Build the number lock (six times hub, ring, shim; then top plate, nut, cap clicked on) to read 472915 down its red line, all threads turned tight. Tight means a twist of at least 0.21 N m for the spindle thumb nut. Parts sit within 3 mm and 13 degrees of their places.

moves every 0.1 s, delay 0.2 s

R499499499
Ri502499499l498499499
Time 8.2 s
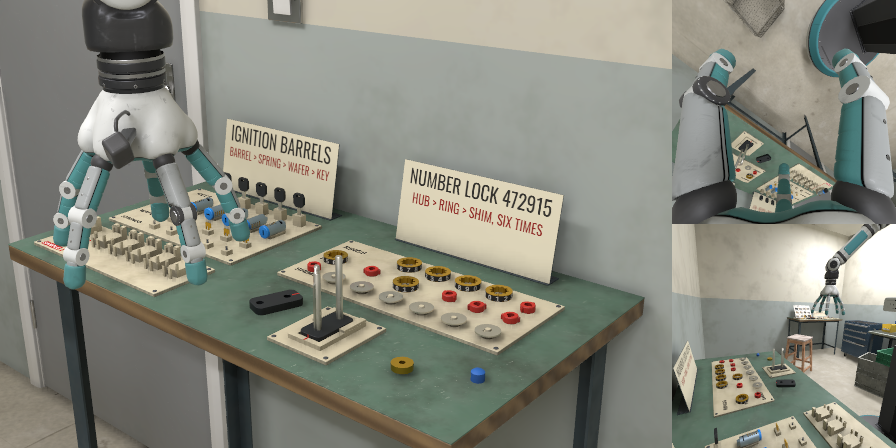C521 R452581456500600500437500578158t500410647i585472647m553573647r447573647l415472647e378451436

Ri510497495l490497495
Ri519494489l481494489
Ri518494489l482494489
Ri516495489l484495489
Ri512496490l487496490
hold
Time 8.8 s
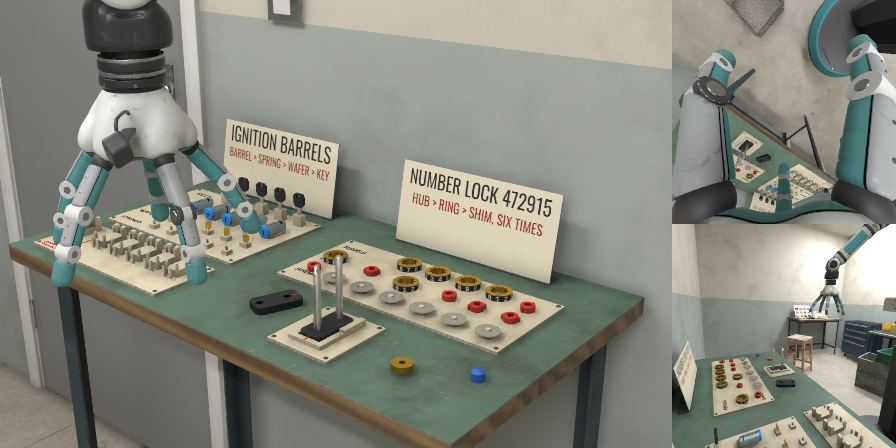C521 R452581456500600500437500578158t500410647i602467637m553573647r447573647l398467637e378451436

Ri505499496
hold
R497500502500501500500t500504500m498497500r502497500
R493501506500502500500t500507500m496494500r504494500
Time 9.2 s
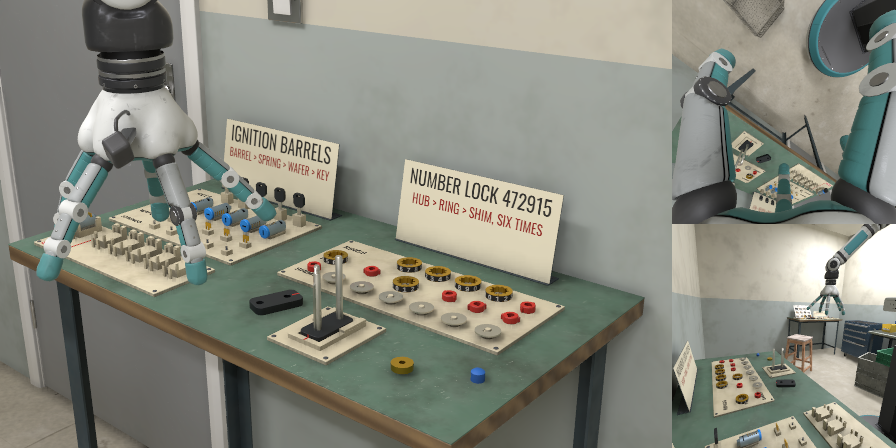C521 R452581456500600500437500578158t500410647i612464629m553573647r447573647l387463629e378451436

R486503513500504500500t500510500m494492500r506492500
R479505520500507500500t500511500m494491500r506491500
R475506524501508499500t500509500m494491500r506491500
R473507526501509500500t500507500m494491500r506491500
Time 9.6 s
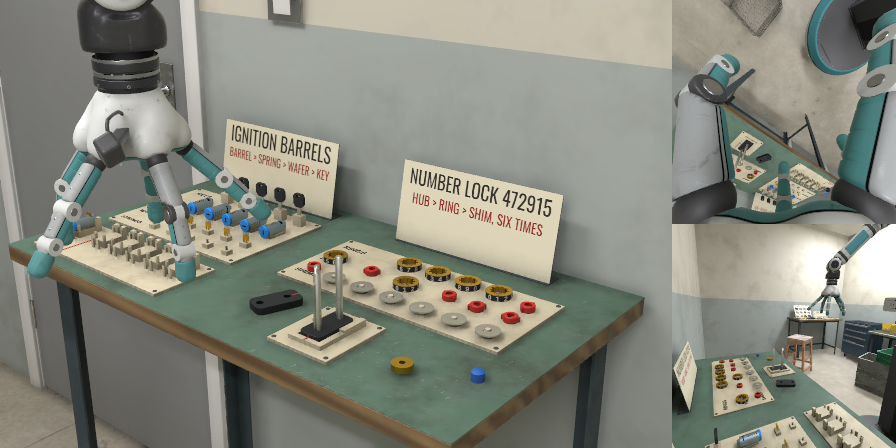C521 R449582459500600500440500580150t500417647i613464629m549567647r451567647l387463629e377450437

R473507526500509500500t500505500m493491500r507491500
R474507527500509500500t500505500m493491500r507491500
R474507526501509500500t500506500m493491500r507491500
R474507526501509500500t500507500m493491500r507491500
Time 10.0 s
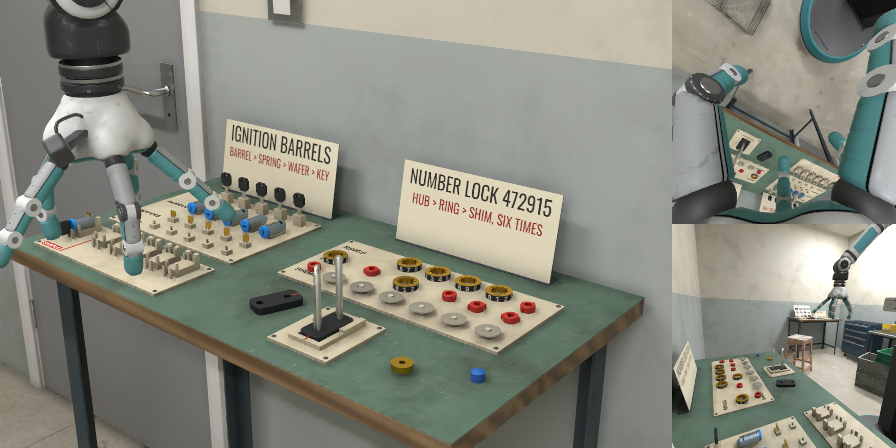C521 R436585472500600499453501588123t500428647i613464629m540555647r460555647l387463629e372449442

R474507526500508500500t500508500m493491500r507491500
R474507526500508501500t500508500m493491500r507491500
R475511524501508501500t500509500m493490500r507490500
R478517522501508500500t500509500m493490497r507490497
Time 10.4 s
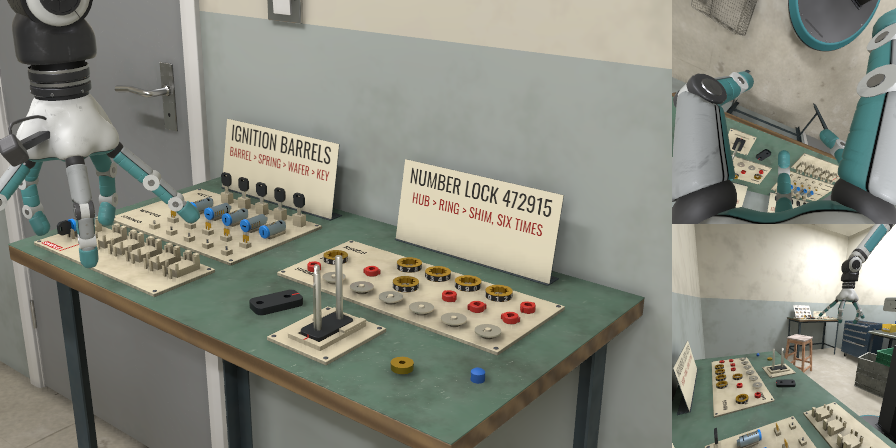C521 R427588483501600499463501593103t500435647i613464629m533546647r467546647l387463629e370449446

R483522516501506500500t500508500m493490493r507490493
R490524509501503500500t500509500m493490489r507490489
R495520504t500510499m494491488r506491488
R498513500t500511496m498497494r502497494
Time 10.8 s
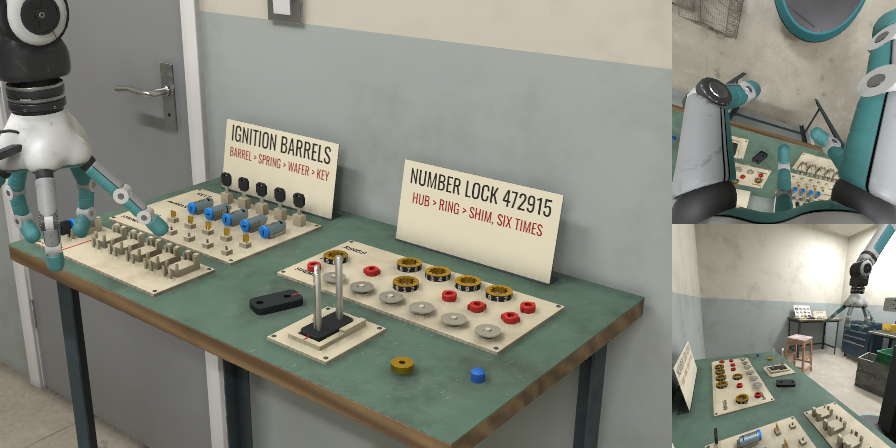C521 R416597493500600500475500597073t500447647i613464629m524533643r476533643l387463629e372453454

R499506498t500512492m498497496r502497496
R500502498500501500500t500511489m498497498r502497498
Rt500510489
Rt500504494
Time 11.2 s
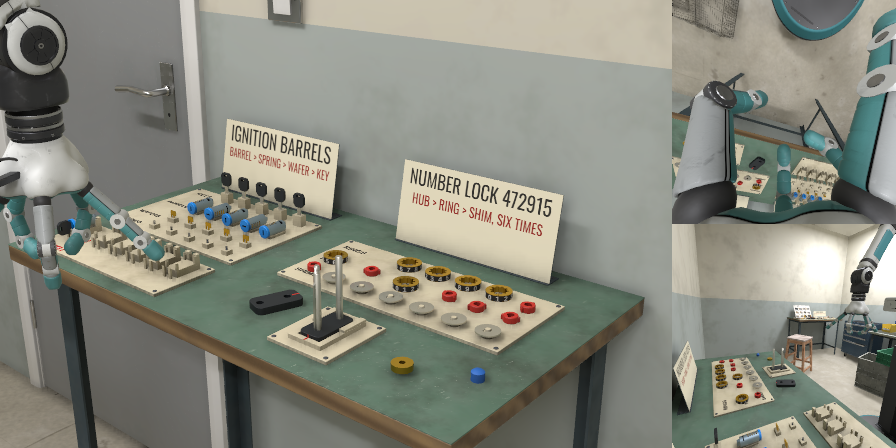C521 R416602494500600500475500597056t500459643i613464629m520527634r480527634l387463629e374454456

Rt500502497
Rt500502499
Rt500503499
R500498498t500501501i499500501m499499500r501499500l501500501
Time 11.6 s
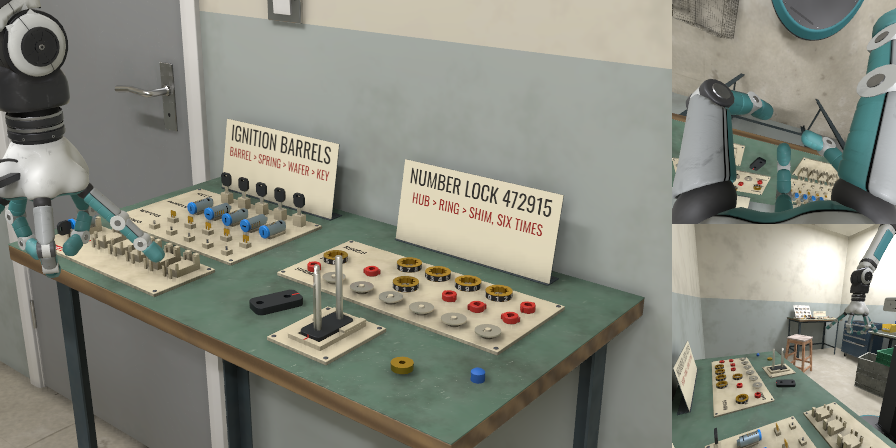C521 R416603494500600500476500597045t500467633i613464629m518524632r482524632l387463629e374455456

Rt500502500i495501504m498497499r502497499l505501504
Rt500501500i500499500m500500501r500500501l501500500
Rt500501499i500499500m499499500r501499500l501500500
R500499498i503499498m501502501r499502501l497499497
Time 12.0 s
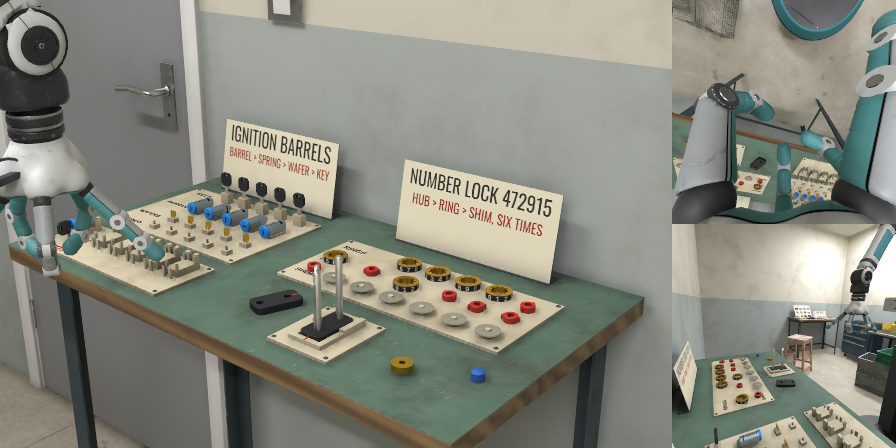C521 R416602494500600500476500597042t500469633i612464630m517523632r483523632l388463630e374454456

hold
Rl499500499 B504499500
Rl499500500 B510499500
B517498500
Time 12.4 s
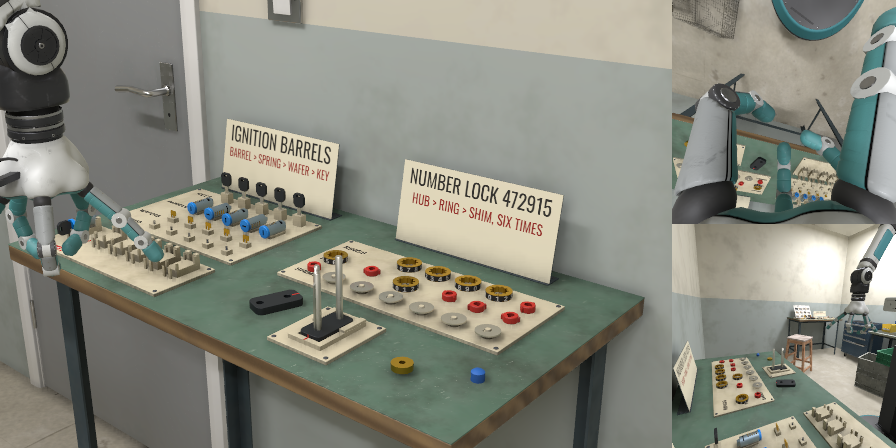C521 R416602493500600500476500597042t500470632i613463629m517523633r483523633l388463629e374454456

B523497500
B529495500
B534494499
B538494499
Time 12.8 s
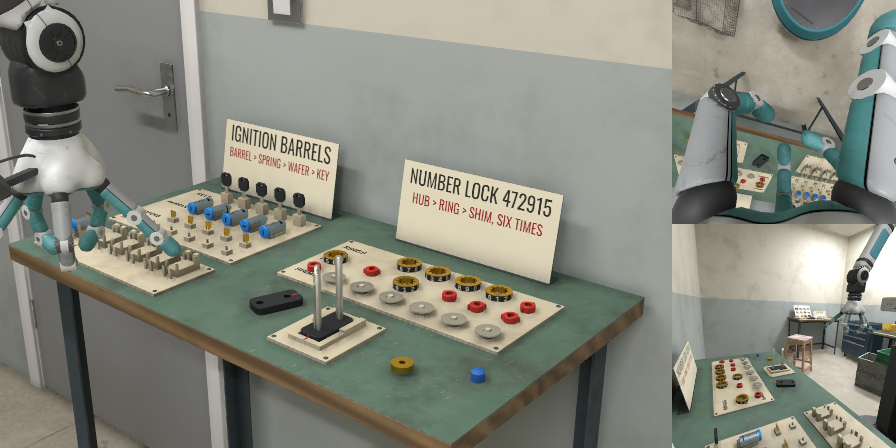C521 R421602497501600500476500597043t500470632i612464630m517524633r483524633l387463629e380454460

B542494500
B546494500
B549493500
B550492499
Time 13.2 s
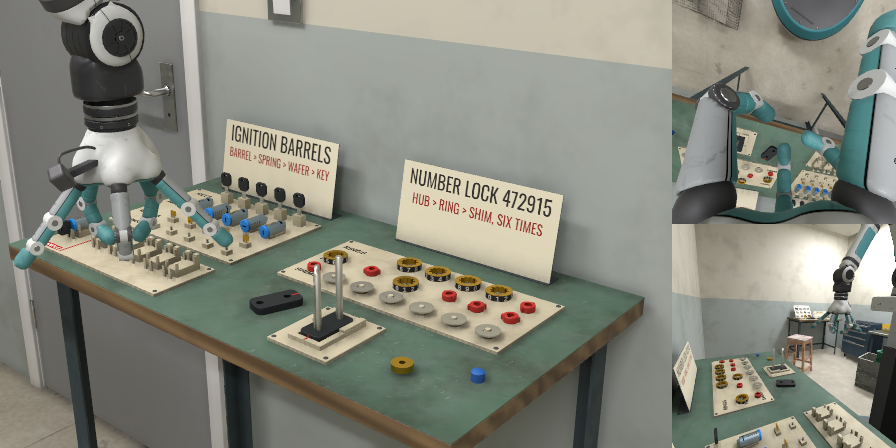C521 R438602506500600500476500597043t500470632i612464630m517524633r483524633l387463629e399454471

B551492499
B551493500
B550493500
B548493499
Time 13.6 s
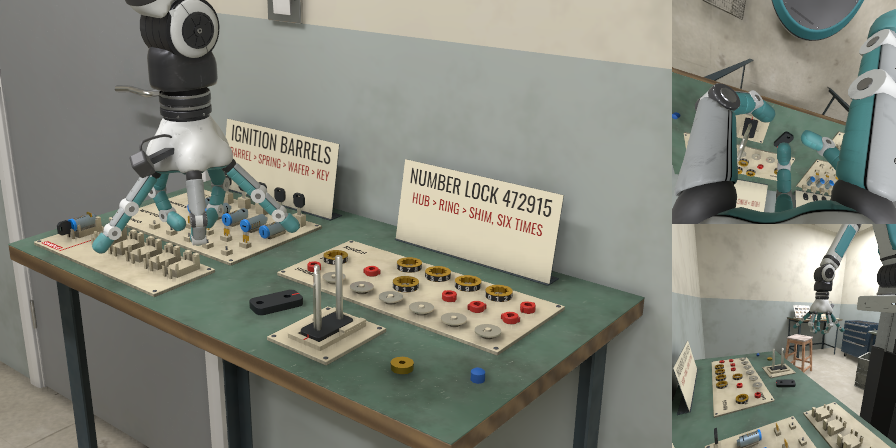C521 R458602517500600500476500597043t500470632i612464630m517524633r483524633l387463629e418454482

B545493499
B542494500
B538494500
B534495500
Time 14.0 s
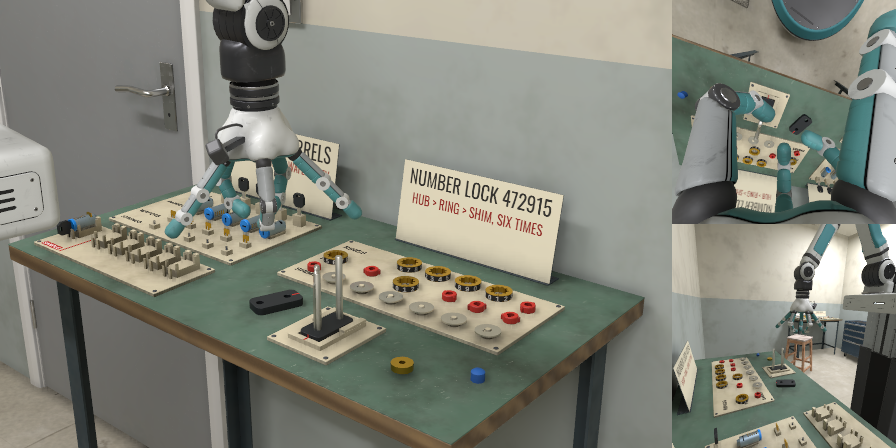C521 R476602528500600500476500597043t500470632i612464630m517524633r483524633l387463629e436454492

B528496500
B522497500
B516497500
B510498500
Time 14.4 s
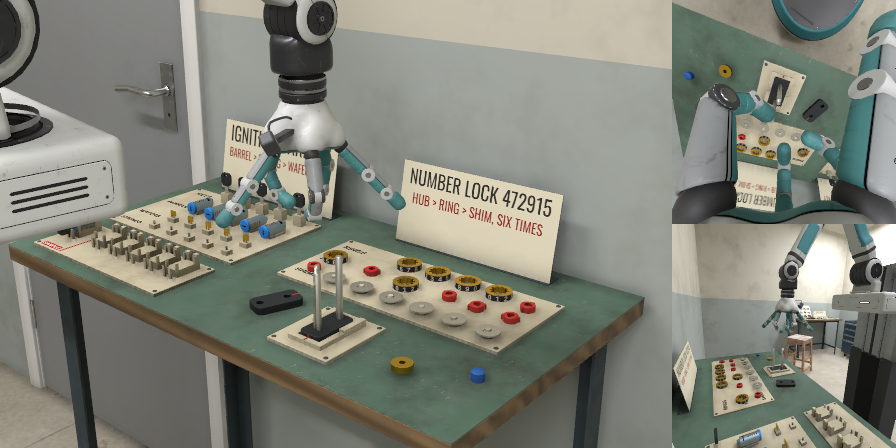C521 R487602535500600500476500597043t500470632i612464630m517524633r483524633l387463629e445454497

hold
hold
R500499500t500501500m500499500r500499500
R502499505500501500500t500504500m498497500r502497500
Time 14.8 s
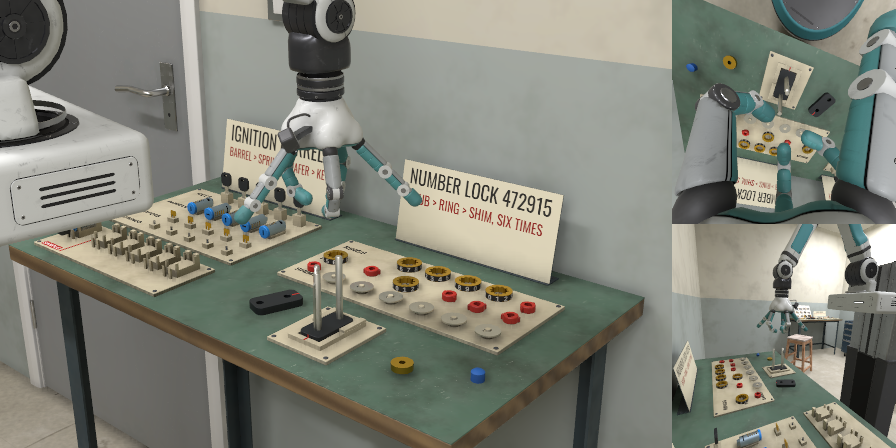C521 R492602537500600500476500597043t500470632i612464630m517524633r483524633l387463629e449454499

R505500513500503500500t500506500m497496500r503496500
R510500525500506500500t500503500m498498500r502498500
R513500537500508500500t500502499i500500499m498498499r502498499l501500501
R516500547501510500500t500501500i501500499m499499500r501499500l501500500
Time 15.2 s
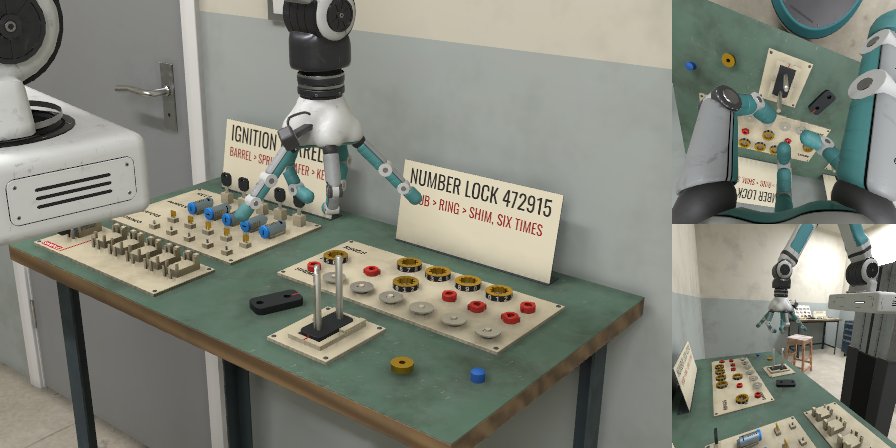C521 R493602541500600500480500598036t500475632i612464630m516521633r484521633l387463629e451456503

R518503552501512500500m499499499r501499499
R518510552500512500500t500502499i501500499m498497499r502497499l502501502
R517518549500511500500t500500501i503499497m499499500r501499500l498500498
R515527542501509500500t500501500m499499500r501499500
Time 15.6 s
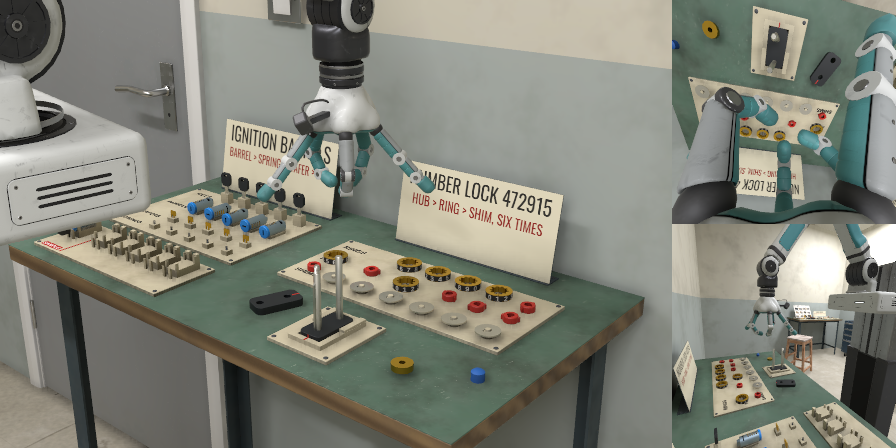C521 R499603559500600500493500600033t500476632i610464632m514520633r486520633l389464631e454463511

R512533533501508500500t500500501m500500501r500500501
R509539523501506499500
R506543516501504499500i504499496
R503544509
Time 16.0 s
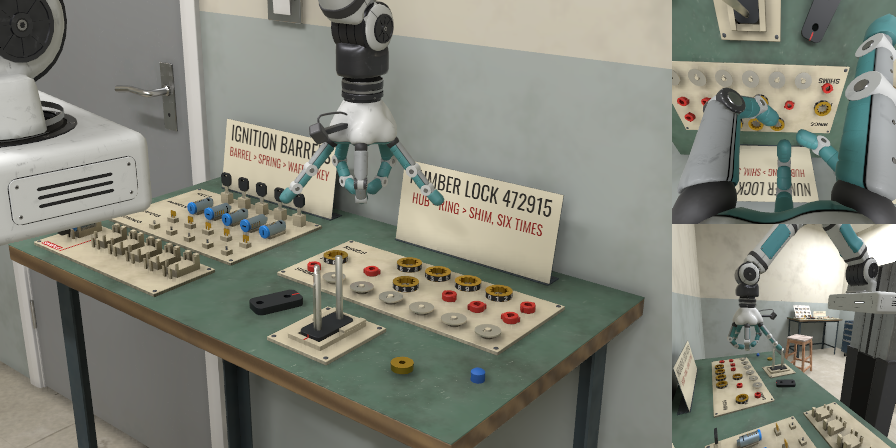C521 R506614579499600499508501600030t500477632i610464632m513519632r487519632l391465633e461478525

R502543505501501500500
R501537501
R500530499
R500519498
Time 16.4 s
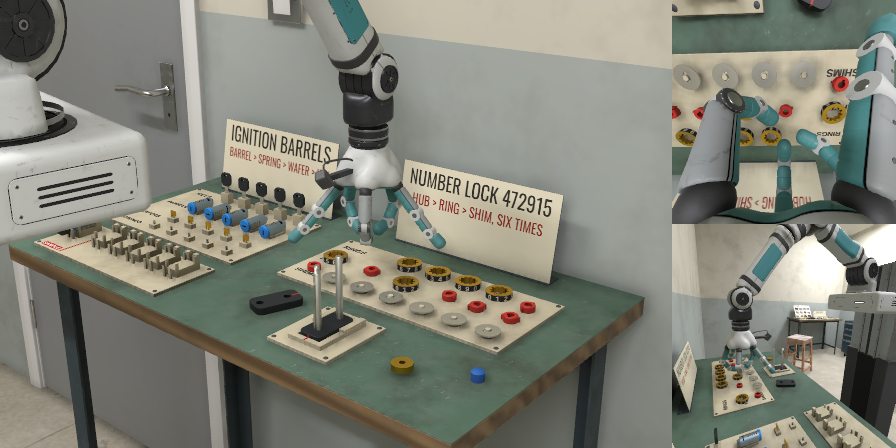C521 R508636585500600499512501599031t500477633i610464632m513519633r487519633l391465633e467497533

R500511498
R500504499
hold
hold
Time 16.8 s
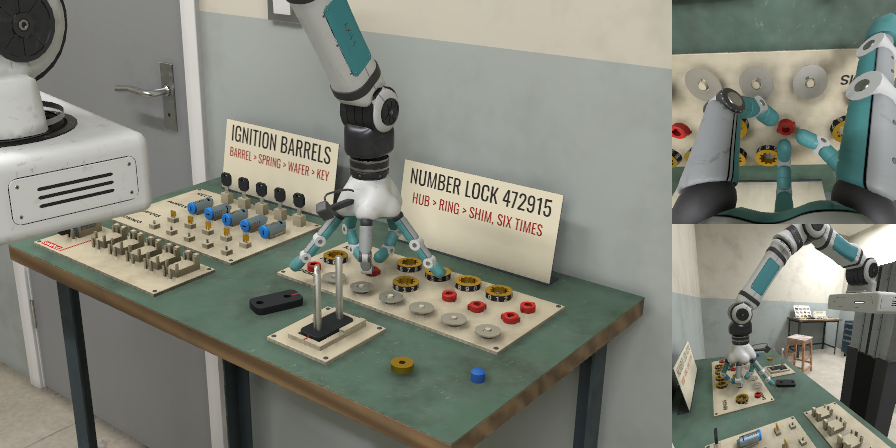C521 R508644584500600499512501599031t500477633i610464632m513519633r487519633l391465633e468502535

hold
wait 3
R502500503501502500500
R504502507501504500500
R504507506500505500500
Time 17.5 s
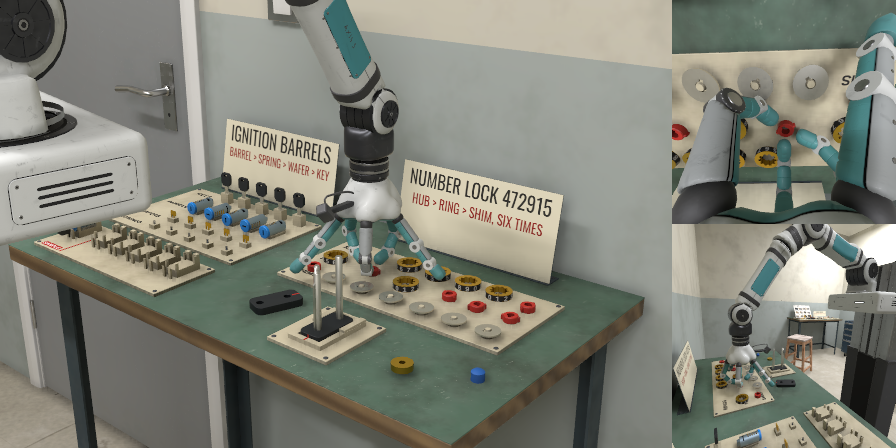C521 R508644585500600500512500599031t500477633i610464632m513519633r487519633l391465633e468502535

R503510504
R501509502
R500507500
R500506499l498499498
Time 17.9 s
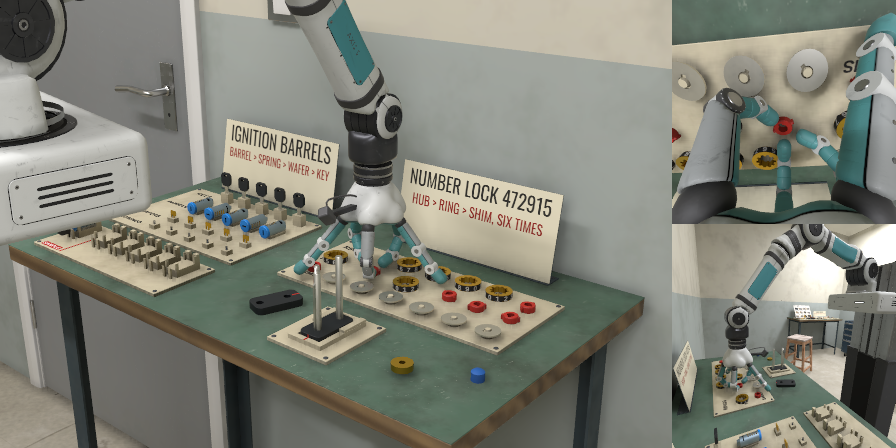C521 R510648588500600500518500598030t500477633i610464632m513519633r487519633l391465633e468507536

R500507498500501500500r499501501l497499497
Rt500499501m500502501r499502501
Ri505498495l496499497
Rt500499502l496499496
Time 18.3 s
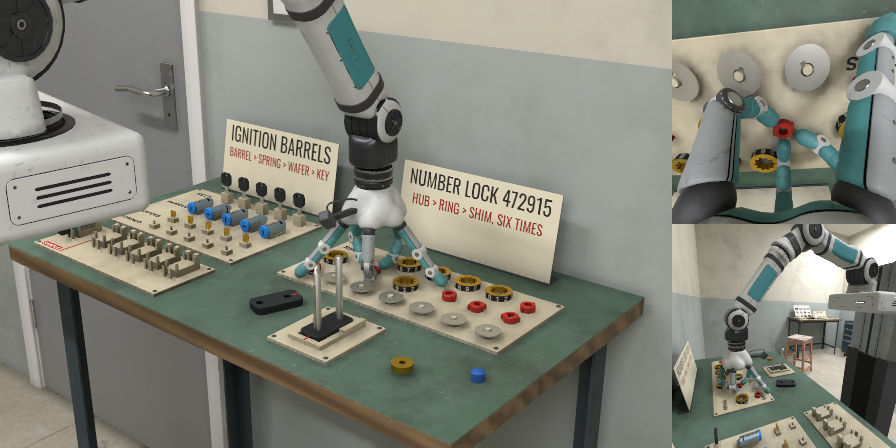C521 R510648588500600500518500598029t500477632i611464631m514517632r487518632l391464633e469508536

Ri505498495m501503502r498503502l496499496
Rt500498503i500500499m501503503r498503503
R499503497i498501501m501504503
R498501496t500499502m500502502r499501502
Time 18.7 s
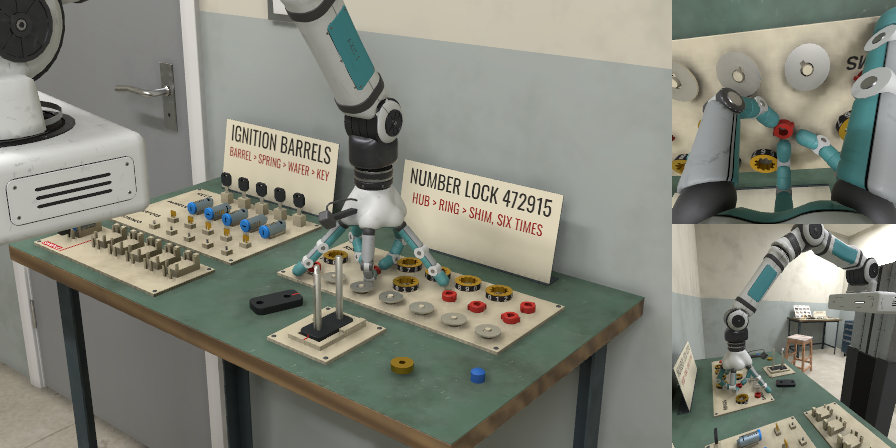C521 R510648588500600500519500598029t500477631i615463627m514518631r487518631l387464629e469508536

R498501496t500503501m498498501r502497501l500500501
R498501497t500507501m496494501r504494501
Rt500510501m494491501r506491501
Rt500501500m500499500r500499500
